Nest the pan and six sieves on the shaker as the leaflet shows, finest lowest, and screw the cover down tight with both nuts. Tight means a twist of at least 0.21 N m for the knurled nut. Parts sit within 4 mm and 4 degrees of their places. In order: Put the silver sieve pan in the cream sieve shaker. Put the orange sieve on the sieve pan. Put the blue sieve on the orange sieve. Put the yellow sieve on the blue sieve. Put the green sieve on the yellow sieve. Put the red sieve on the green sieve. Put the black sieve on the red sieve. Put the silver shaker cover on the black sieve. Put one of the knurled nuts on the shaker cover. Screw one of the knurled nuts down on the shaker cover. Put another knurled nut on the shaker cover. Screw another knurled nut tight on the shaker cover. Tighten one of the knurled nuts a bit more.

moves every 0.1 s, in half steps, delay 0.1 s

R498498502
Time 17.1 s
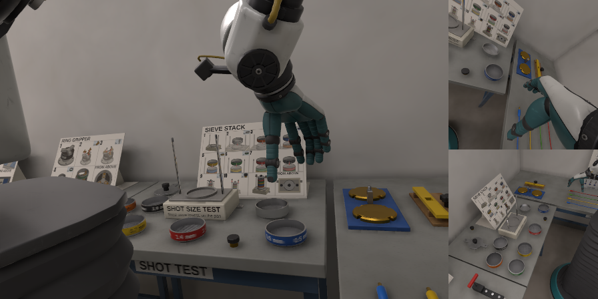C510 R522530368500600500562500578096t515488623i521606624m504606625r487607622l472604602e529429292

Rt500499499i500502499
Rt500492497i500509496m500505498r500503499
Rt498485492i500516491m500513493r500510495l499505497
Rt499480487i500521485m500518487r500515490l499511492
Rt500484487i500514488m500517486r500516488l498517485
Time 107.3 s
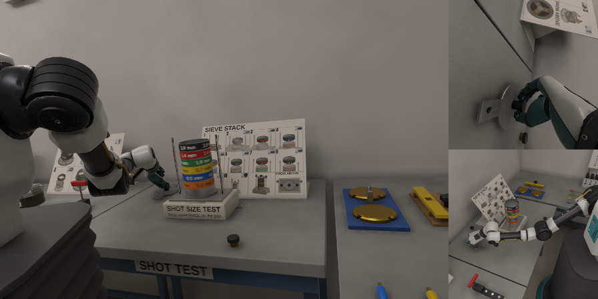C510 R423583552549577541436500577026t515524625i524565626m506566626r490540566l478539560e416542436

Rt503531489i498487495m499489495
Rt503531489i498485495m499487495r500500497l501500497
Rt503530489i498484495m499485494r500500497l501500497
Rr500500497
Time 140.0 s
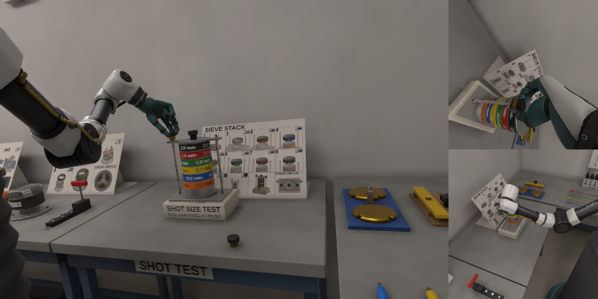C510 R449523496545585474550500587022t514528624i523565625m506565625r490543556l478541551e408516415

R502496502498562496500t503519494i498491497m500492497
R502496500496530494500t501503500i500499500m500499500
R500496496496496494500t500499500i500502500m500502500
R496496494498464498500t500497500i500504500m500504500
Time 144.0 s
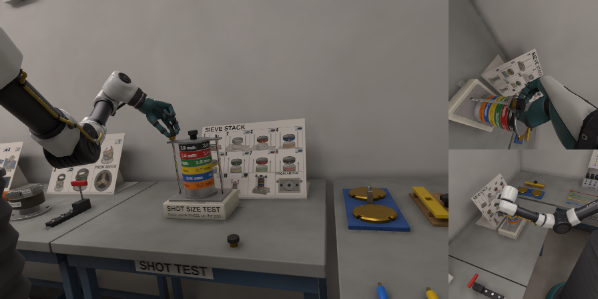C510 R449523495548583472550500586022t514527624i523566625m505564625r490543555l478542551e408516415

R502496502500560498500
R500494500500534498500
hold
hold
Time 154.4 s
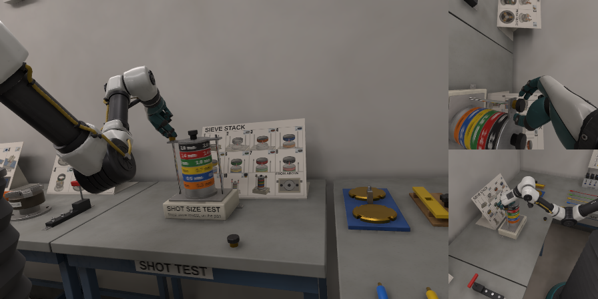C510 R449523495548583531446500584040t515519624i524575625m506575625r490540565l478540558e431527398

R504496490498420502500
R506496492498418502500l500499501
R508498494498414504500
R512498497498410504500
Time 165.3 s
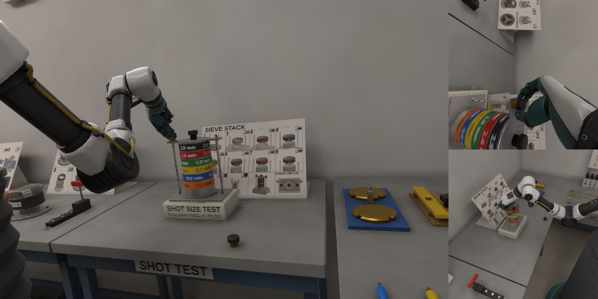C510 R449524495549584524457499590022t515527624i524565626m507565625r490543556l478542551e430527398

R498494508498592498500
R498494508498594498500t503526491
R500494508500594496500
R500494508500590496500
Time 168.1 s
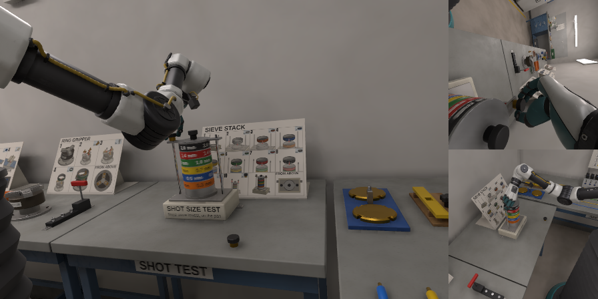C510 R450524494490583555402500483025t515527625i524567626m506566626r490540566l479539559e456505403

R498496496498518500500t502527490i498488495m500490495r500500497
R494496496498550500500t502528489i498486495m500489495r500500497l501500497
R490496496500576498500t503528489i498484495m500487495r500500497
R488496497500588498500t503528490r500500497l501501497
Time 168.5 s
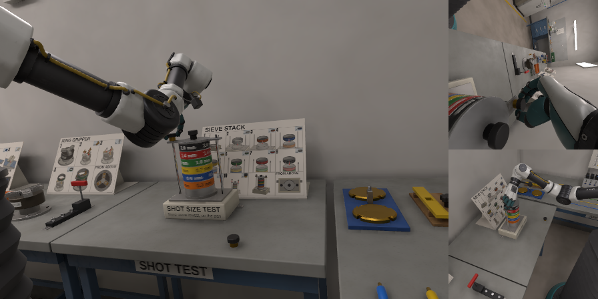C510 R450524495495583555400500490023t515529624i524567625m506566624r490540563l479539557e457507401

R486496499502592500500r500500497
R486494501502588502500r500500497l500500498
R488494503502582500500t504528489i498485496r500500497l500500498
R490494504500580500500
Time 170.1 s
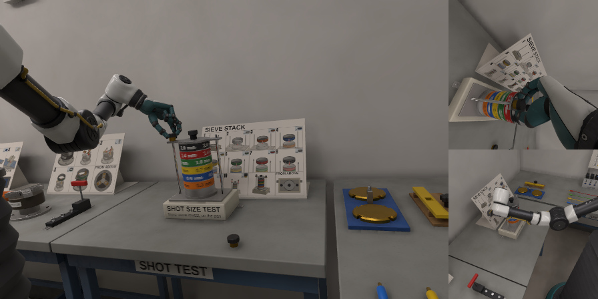C510 R449524496539583461571500571022t514528624i524565625m506565624r490543556l478542551e406506422

hold
hold
R498494500500498500500t504520493i498491497m500493497
R498494500500490500500t501505499i499498499m500498499
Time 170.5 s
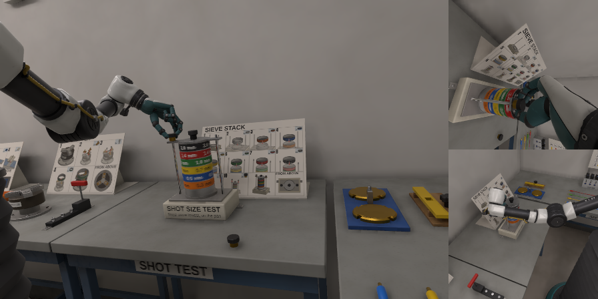C510 R449524496536583457577500564022t514528624i524565625m506565624r490543556l478542551e406503424

R496494498500468500500t500499500i500501500m500501500
R494496494500446500500t500497500i500504500m500504500
R492496490500426500500t500494499i501507500m500507500r500500501l500500501
R495496488500416500500t500493499i500507500m500509500r500500503l500498504
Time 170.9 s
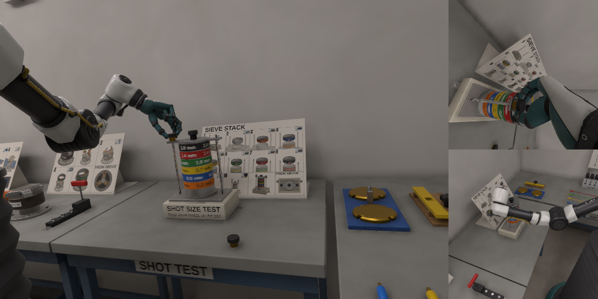C510 R449524496543583465562500578027t515524624i524567625m506567624r490543556l478542551e406510419

R497496488500412500500t500495500m500505501r500499503l500499503
R497496488500410500500t500498501r500498506l501498505
R499496488502408500500t500500501r500499504l500500503
R501496488502410500500r500500504l500500503
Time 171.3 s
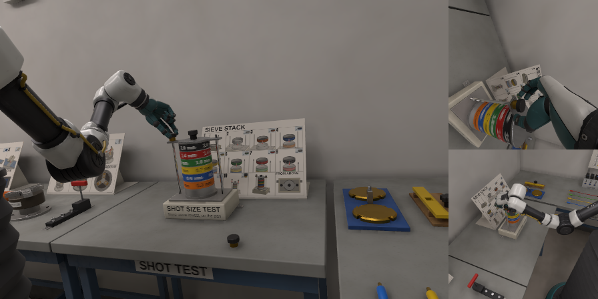C510 R449524495556583498504500600041t514518624i524574625m506574625r490541560l478540555e414524407

R500496490500414500500t501501500r500500502l500500502
R500496490498418502500r500500502l501499502
R502496490500420502500l501500501
R504496490500418502500r500499501l501500501
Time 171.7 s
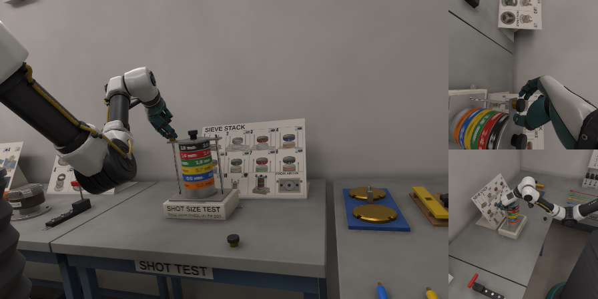C510 R449524495547583531445500583040t515519624i524574625m506574625r490541564l478539559e435526396

R506496492498418502500r500499501l500500501
R508498494498416504500r500499501
R510496496498412504500
R512496499498412502500t500507500i499494500m500493500
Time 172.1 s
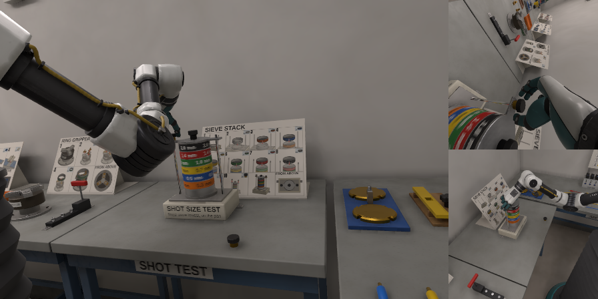C510 R449524494522583552407501538040t515519624i524574625m506574625r490540566l479539560e456516392

R510494498500418502500t500512500i499489500m500488500
R504494498500432502500t500511500i500489500
R502494498500458502500t500506498i500498499m500498498r500500499l500500499
R500496498500486500500t501517494i499494497m500494496r500500497l500500497
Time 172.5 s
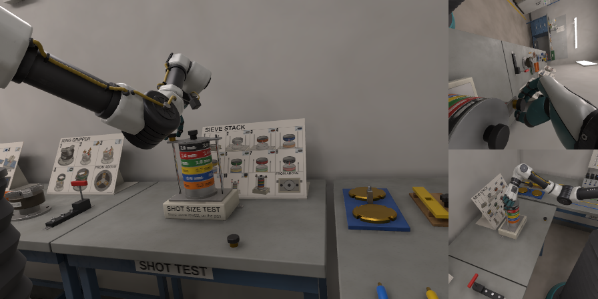C510 R450524494490583555402500481025t516526625i524567626m506566626r490540566l479539560e456505403

R496496496500524500500t502528489i498488496m500489494l501500497
R492496496498556500500i498487496m500488495r500500497
R488496495498578500500t502527490i498485496m500486495r500500497l501501498
R486496497500590498500t503527490l501501498
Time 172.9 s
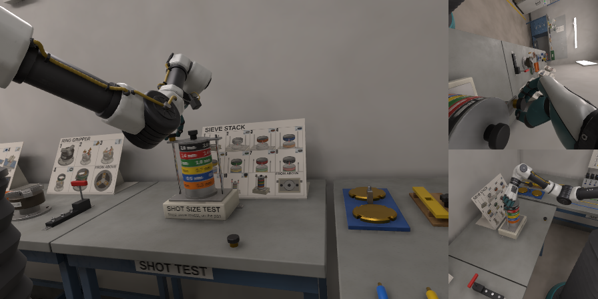C510 R450524495496583555400500493022t515529623i524567625m506566624r490540563l479539557e458507400

R486494499502590500500r500500497l500500498
R488494501502586500500l500500498
R488494503502584500500t504528489r500501497l500500498
R490494504502582500500
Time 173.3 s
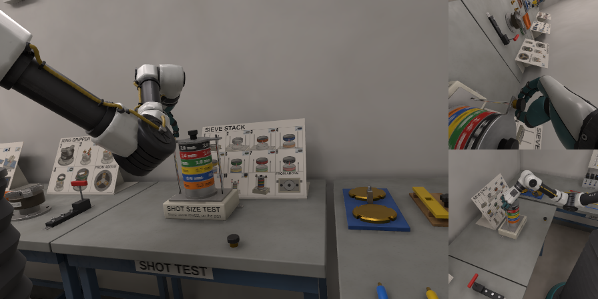C510 R450524494529583547415500553022t515528624i524566625m507565625r490540559l479540554e453519392

R492496506502584498500l500501498
R492496506500582498500r499501499
R494496508500584498500
R496496508500590498500
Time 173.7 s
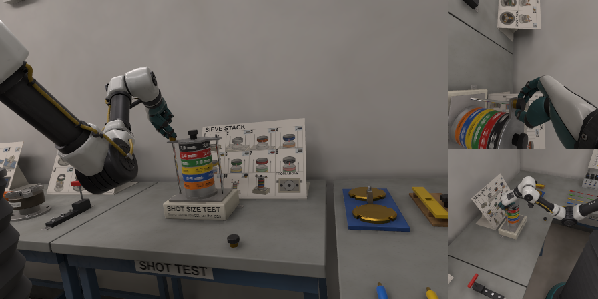C510 R449524495550583524458500591022t515528624i525566625m507565625r490541557l479541552e430527398

R496496508500594498500t504529489r500501499l500501499
R498496510500596498500
R500496510500594498500
R500496508500590498500
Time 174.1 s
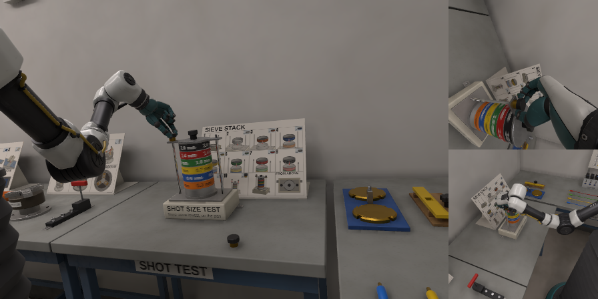C510 R449524495554584488521500598022t515528624i524566625m507565625r490542556l478542551e411521410

R502496508500582498500
R502494506500570498500t504524492i498489497m499490496r500501500
R500494502500542498500t502509498i499496499m500496499
R498494500500510498500t500499500i500501500m500501500r500499500
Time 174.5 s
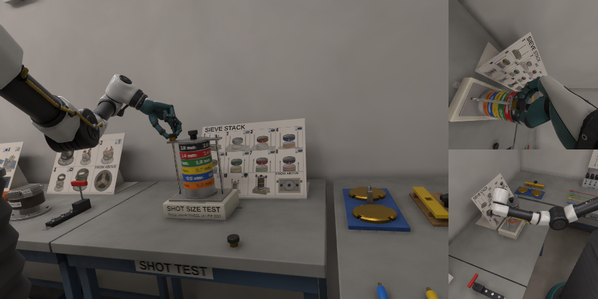C510 R449524495538583460572500570022t515528624i524566625m506565625r490542556l478542551e406506422

R496494498500476498500t500498500i500503500m501503500r500499500
R494496494502450500500t500497500i500505500m500505500
R492496490500428500500t500493499i500508500m500508500r500498502l500499501
R495496488500416500500i500505500r500499506l501498505
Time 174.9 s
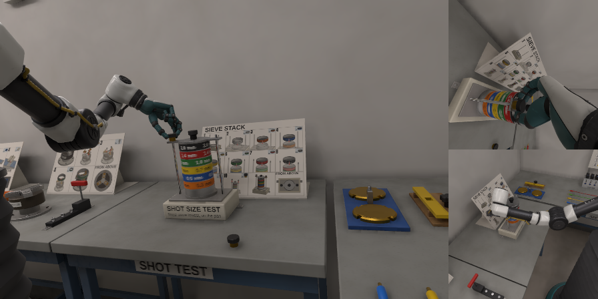C510 R449524496543583465563500578029t515524624i524569625m507568625r490542556l478542551e406510419

R497496488500412500500t500496500r500499506l500498504
R499496488502410500500i499501500l501498504
R499496488502408500500t501501501r500500502l501498503
R501496488500410500500r500500502
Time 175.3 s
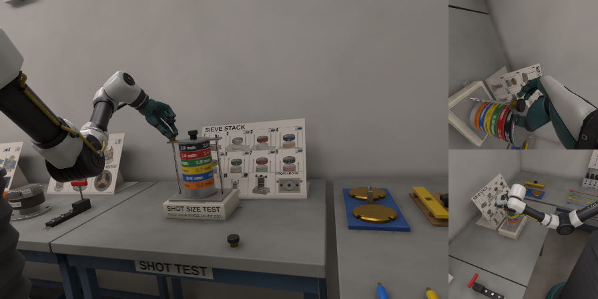C510 R449524495556583497506500600041t514518624i524574625m507574625r490540562l478539555e413524407

R500494490500414500500r500500502l500500502
R500494490500418502500r500500502
R502496490500418502500r500500502
R504498492498418502500l500501501
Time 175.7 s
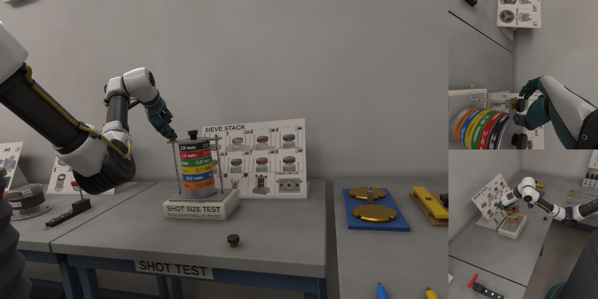C510 R449524495548582531446500584040t515519625i523574625m506574625r490540565l479538558e435527396

R506496492498420502500
R508496494498416504500
R510496496498412504500
R512496499500410502500t500507500i500495501m500495501
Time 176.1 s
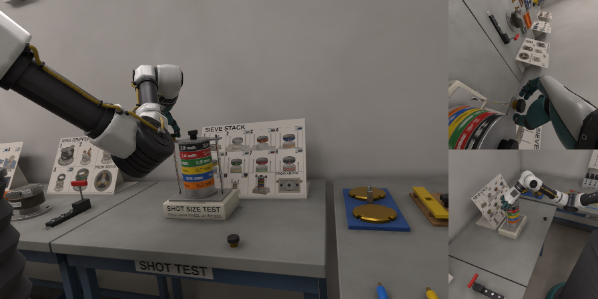C510 R449524494523583551408501540040t515519625i523574625m506574625r490540566l479539559e456517391

R510494498500416502500t500513500i500489501m500489501
R506494498500430502500i500488500m500489500
R500494498500458502500t500508498i500496498m500496498r500500499
Rt501518494i499493497m499493496r500500497l500500498
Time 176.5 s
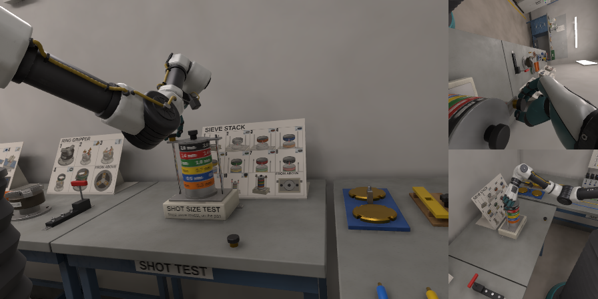C510 R450524494490583555402500482025t516527625i524567626m507567626r490540566l479539559e456505403

Rt502529488i498488495m499489494l501500497
Rt503530488i498487496m499488495r500500497
Rt503530488i498485495m500486494r500500497l501501497
R496492496500498500500r500500497
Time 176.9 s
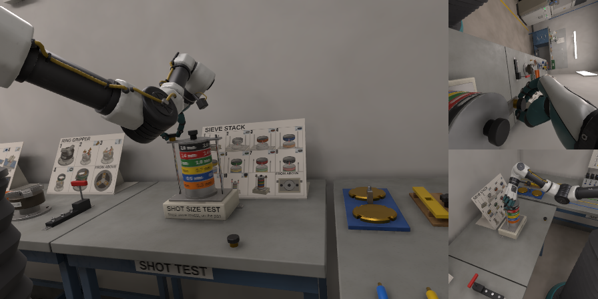C510 R450524494486583554403500475022t515529624i524567625m506567625r490540563l479539557e455503405

R496492496500500500500r500500497l500500498
R494494496498524500500r500500497l500500498
R492494496498552500500
R488494495500576498500r500501498l500501498
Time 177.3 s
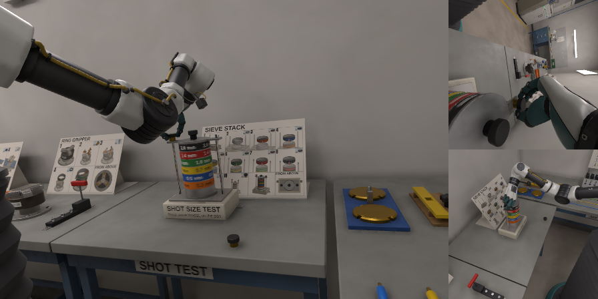C510 R450524495489583554402500481022t515529624i524567625m507566625r491540559l479540554e456505404

R486494497500590500500
R486494499502592500500
R486494501502588500500r499501499l500501499
R488494503502582500500
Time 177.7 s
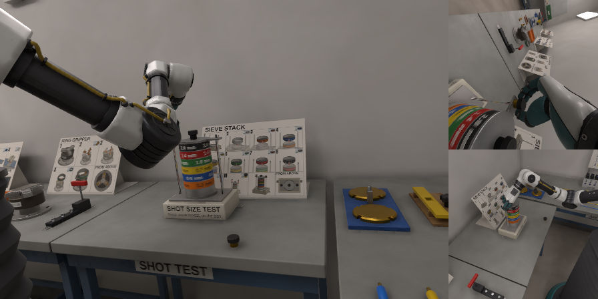C510 R450524494522584551408501538022t514529624i524566625m507566625r491541557l479541552e456516392

R488494505502582500500
R490494506502584500500t505530488m499486495r500501499
R492494508502582498500
R494494508500584498500
